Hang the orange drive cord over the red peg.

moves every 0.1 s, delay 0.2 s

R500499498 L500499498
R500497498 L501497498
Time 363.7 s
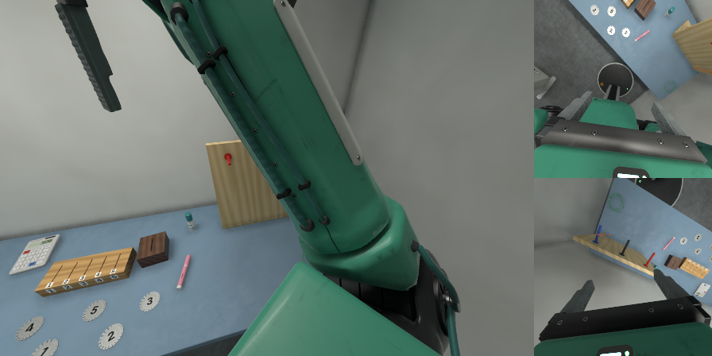C535 R495520398500600499436500423110e483481308 L453512285500600500563500577110e411474204

R500492498e499495502 L501493498e499494501
R501486498e499487502 L501487498e499487501
R501480498e499481502 L500481498e498481501
R501475498e500479502 L500476498e499480502
R500472498e500479503 L500472498e500479502
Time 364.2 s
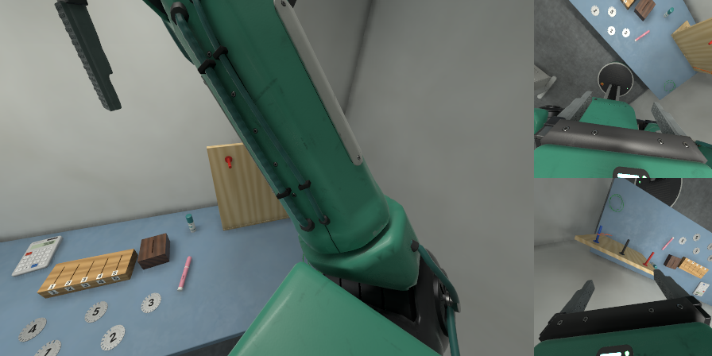C535 R495519398500600499436500423110e483482308 L453512285500600500563500577110e411475204

R500473498e500480502 L501473498e500479502
R500476498e500480502 L501476498e499480502
R501478498e500480502 L500479498e499480501
R501480498e499481502 L500480498e498480501
R501479498e499480502 L500480498e498480501
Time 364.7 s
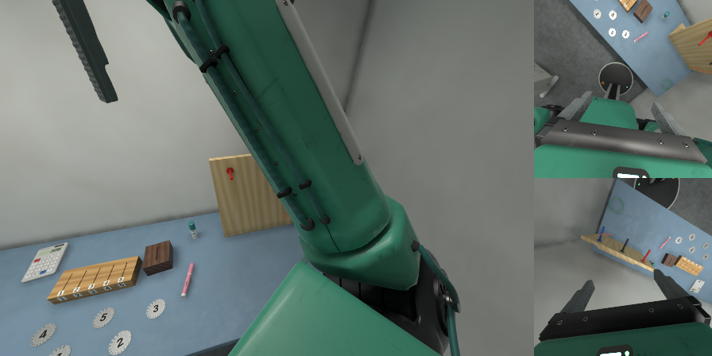C535 R495518398501600499436500423110e484482308 L453510285500600500563500577110e412475204

R500478498e499480502 L500479498e498480501
R500477498e499480502 L501477498e499479501
R500478498e499480502 L501478498e499480501
R500479498e499480501 L501479498e499480501
R501479498e499480501 L500479498e498480501
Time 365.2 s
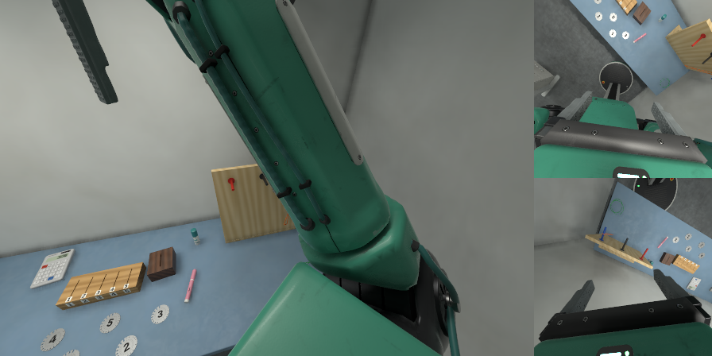C535 R495518398500600499436500423110e484482308 L453510285500600500563500577110e412475204

R501477498e499480502 L500478498e498480501
R500479498e498481501 L500481498e498480501
R500485498e497482501 L501486498e498481501
R500492497e498490501 L501492497
L500497498
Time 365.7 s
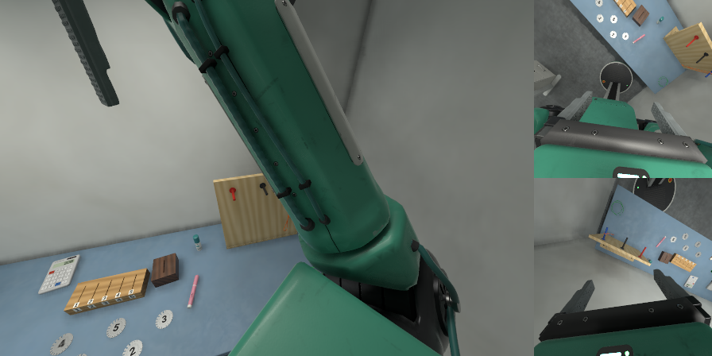C535 R495519398500600499436500423110e484482308 L453511285500600500563500577110e411475204

hold
hold
hold
hold
R501498498
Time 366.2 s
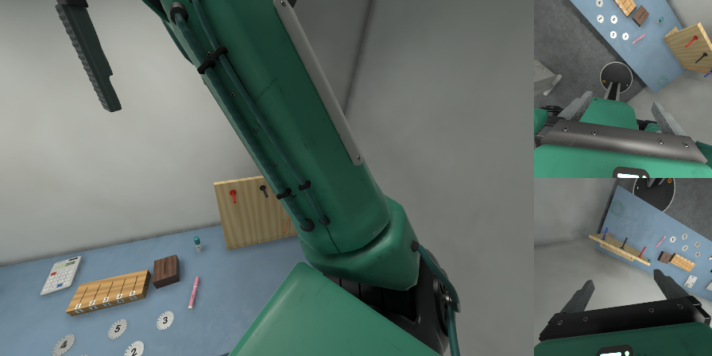C535 R495520398500600499436500423110e483481307 L453512285500600500563500577110e411474204

R502499499
R504500500500500499500
R507501501500501498500
R510501502501502498500e495505506
R512502502501502498500e493507508
R514502502500502497500e494508509
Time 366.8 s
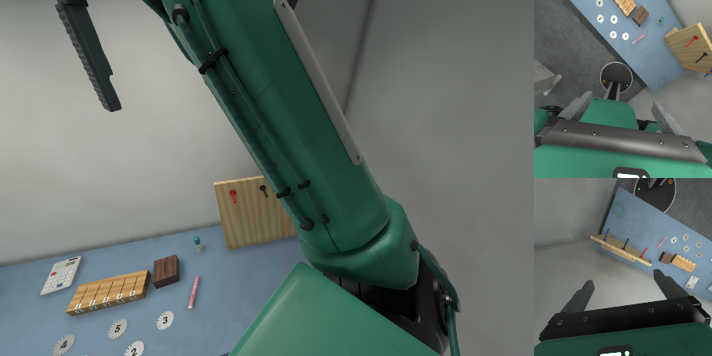C535 R497520399502600499436501423110e483481309 L453512285500600500563500577110e411474204

R517503503500502495500e494509511
R520503504500502495500e493510512
R523502504501503494500e493511513
R525502504501503493500e492513514
R526502503500504493500e491515516
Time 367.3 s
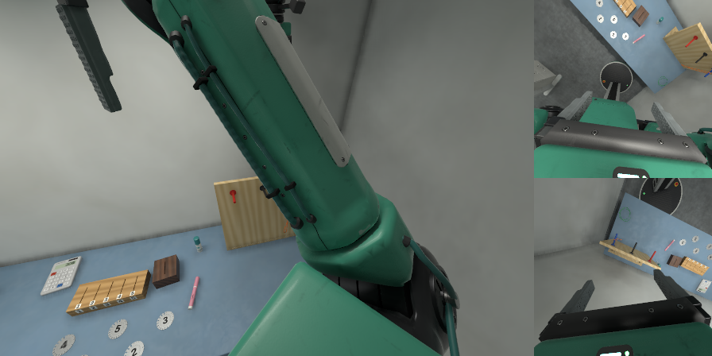C535 R505522402508600500433505426110e480485313 L453512285500600500563500577110e411474204

R528501503500504492500e491516517
R530499502501504491500e490518517
R531497500501503490500e490520517
R531496499500504489500e490522518
R531493497500504488500e490523519
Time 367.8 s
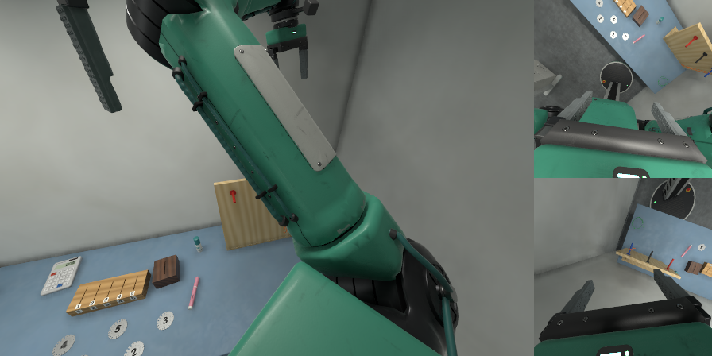C535 R519523404522598500430515431110e476492320 L453512285500600500563500577110e411474204

R530490496500504487500e489525519
R530488494500504486500e490527519
R528485492500504485500e490530519
R525482491500503484500e490532519
R522478491501503482500e490534519
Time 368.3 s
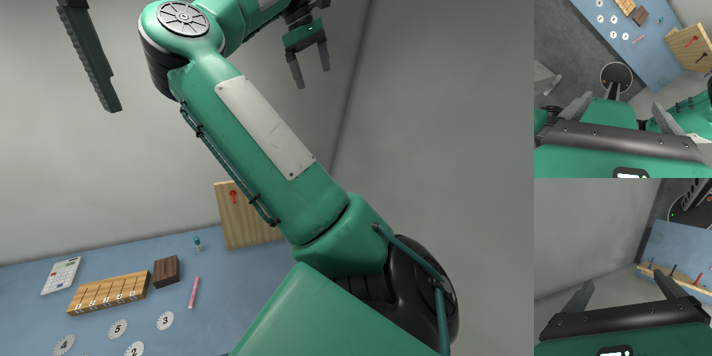C535 R535520404542591497430531436110e471504329 L453512285500600500563500577110e411474204

R519475491501502480500e491538520
R514471493500500478500e493541521
R508467496499498475500e495544522
R502464500499497472500e495547519
R493461504499495470500e497549518
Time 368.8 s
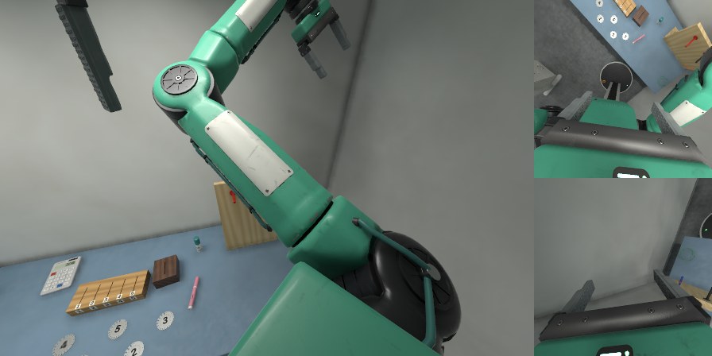C535 R546508401570571496442554438110e466522339 L453512285500600500563500577110e411474204

R484459507497494468500e502552520
R474459510495493465500e503554517
R467462512492493464500e507556516
R464466511488494464500e515557520
R468472509483497464500e526557524
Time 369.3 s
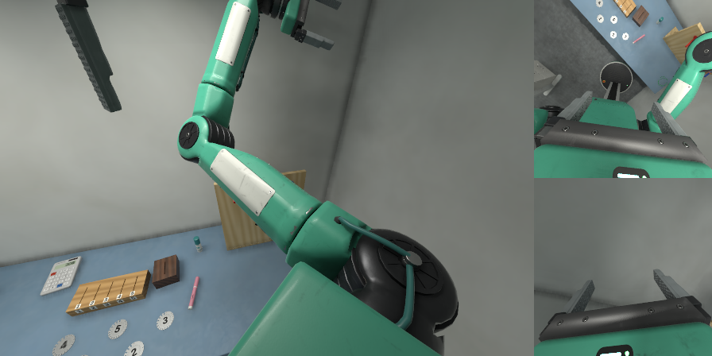C535 R542490404595530502479571433110e466547349 L453512285500600500563500577110e411474203

R479478506478501466500e536555526
R494481500476506470500e546549527
R505484494476511474500e550539526
R510484488477514477500e552531523
R508483484479516479500e556525521
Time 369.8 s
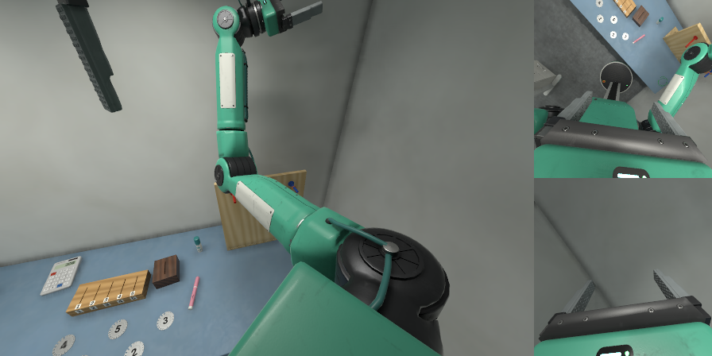C535 R527475409593465509524541412110e481575361 L453512285500600500563500577110e412474203

R502482481480517478500e559520519
R495483480480519477500e561518515
R486484480481521475500e563514512
R477486482482522472500e565512508
R470490485485522468500e569507505
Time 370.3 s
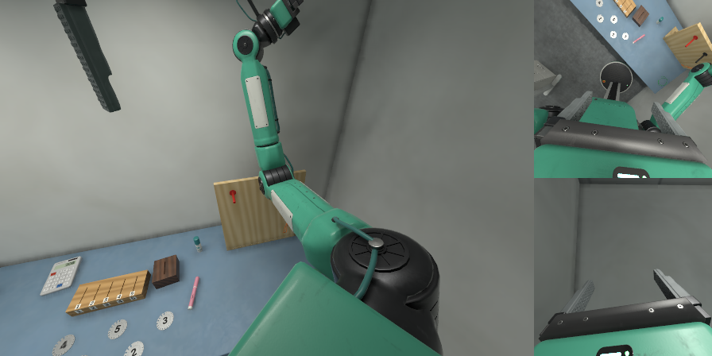C535 R528467402574433505503495400110e510589371 L453512285500600500563500577110e411474203

R463495489489521465500e571504501
R458500495493518463500e570499497
R454505501495514460500e569494493
R450512506495510458500
R449521510495507456500
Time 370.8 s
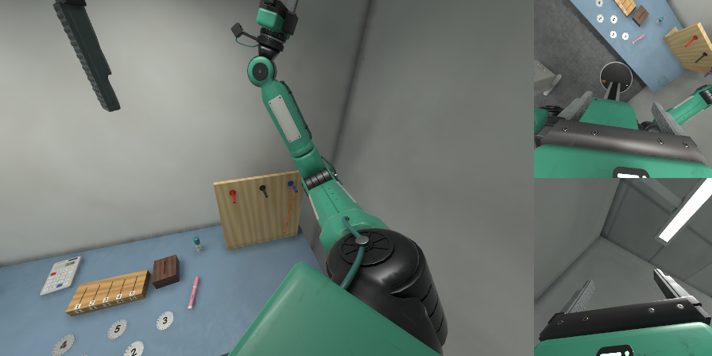C535 R511463397525403505457484411110e546592373 L452512285500600500563500577110e411474203

R449530513493504455500e560473486
R451539515491504455500e555469484
R454548514490504455500e547464484
R459556513489504455500e543457482
R466562511488504456500e536452483
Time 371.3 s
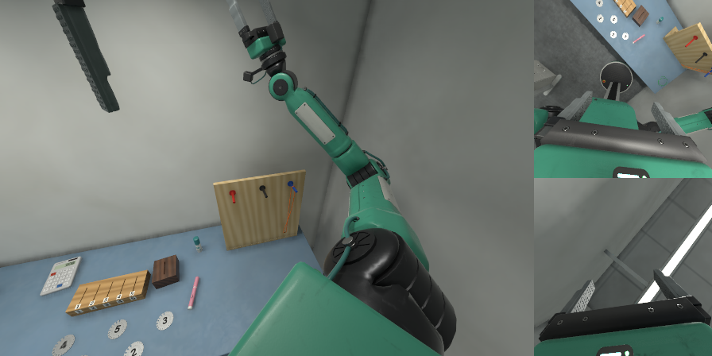C535 R484477404450415517445516418110e579581366 L452512285500600500563500577110e410475203

R473567508487506456500e529448483
R481571505487507457500
R490572502488508458500
R498575498488508458500e506444486
R506575495488509457500e499444488
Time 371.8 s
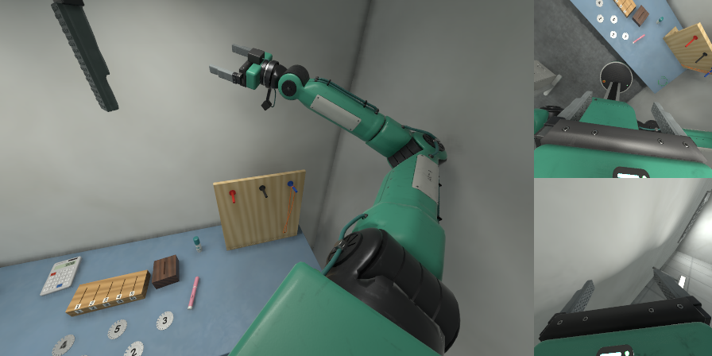C535 R466511411408483536460537416110e596556357 L452512285500600500563500577110e410475203

R514577491489509456500e491442489
R521577487489509457500e485445491
R528575483490509457500e478449494
R534572480491509458500e471456498
R538566477492507460500e468462501
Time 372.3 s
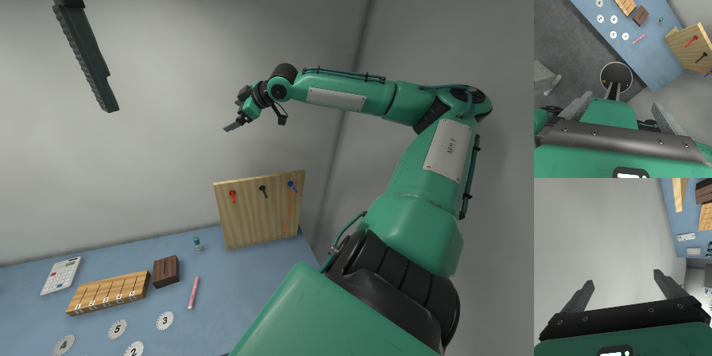C535 R470553408432558545478543412110e595527351 L452512285500600500563500577110e410475203

R541557476493506462500e466468503
R544549475494505463500e464473504
R545542474495504464500e462477505
R544533474496504466500e462481507
R543525475497503468500e462485507
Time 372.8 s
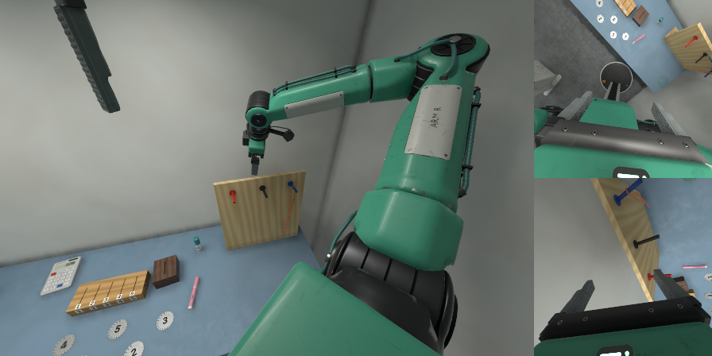C535 R491587397495592539498539408110e580509351 L452512285500600500563500577110e411475203

R541518476498502469500e462488507
R538512478499501470500e462491507
R535506479499500471500e462494508
R532501481499500473500e464496507
R528498482500500475500e465498506
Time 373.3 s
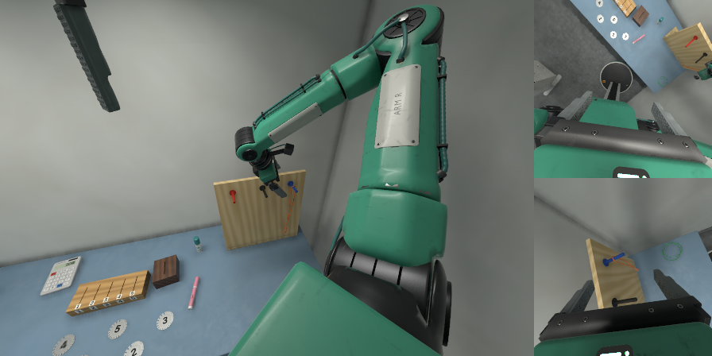C535 R513600385549580535515531406110e560501354 L452512285500600500563500577110e411474203

R525495484501499477500e466500505
R521492485501499478500e468502506
R517491487501498479500e470503506
R514491488501498481500e471504505
R512490489501498483500e474504504
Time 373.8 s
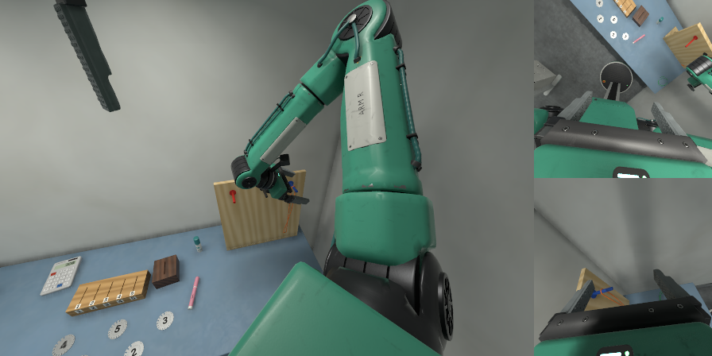C535 R528600377579550536529522407110e543499357 L452512285500600500563500577110e411474203

R509490490501498484500e477504504
R507491491501498486500e479506503
R505491493501498488500e481505502
R504492493501498489500e483504502
R503493494500498491500e485505502
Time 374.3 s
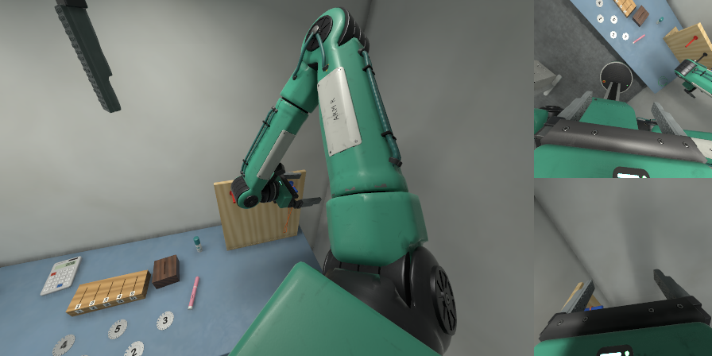C535 R534595372589523540538513408110e531502359 L452512285500600500563500577110e411474204

R502494495500498493500e488504502
R502495496501499495500e491503502
R502496496501499496500e493503501
hold
R500498498500500499500
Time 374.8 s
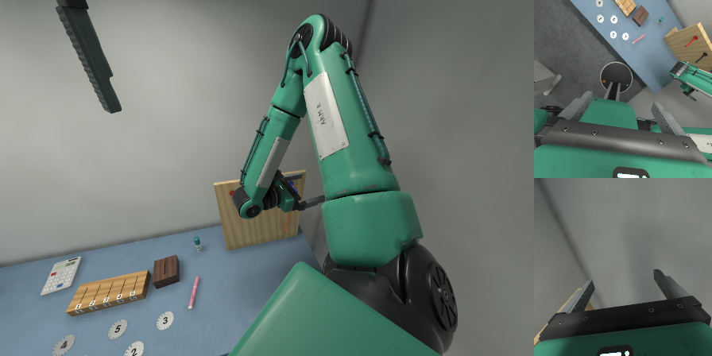C535 R536592370590509543543507410110e524503360 L453512285500600500563500577110e411475204

hold
R500499498
hold
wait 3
R501498496
hold
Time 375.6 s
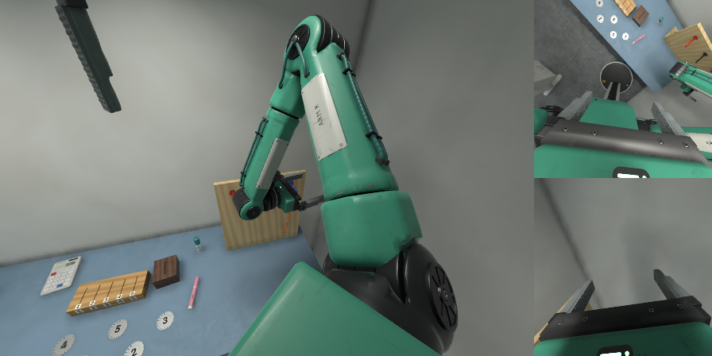C535 R536592370590507544543506410110e523504360 L452512285500600500563500577110e411474204

hold
hold
R500500498 L500500497
R500506498e498508500 L500506497e499508501
R500514498e499516500 L500514498e499517502
R500519499e499522500 L500520498e499522502
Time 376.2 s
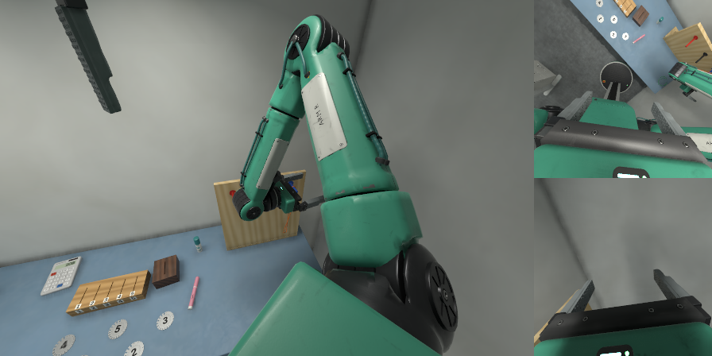C535 R536592369590507544543506410110e523503360 L452512285500600500563500577110e411474203

R500519499e499521500 L500520498e499522502
R500515498e499518499 L501516498e500519501
R500507498 L501507498
L501501497
hold
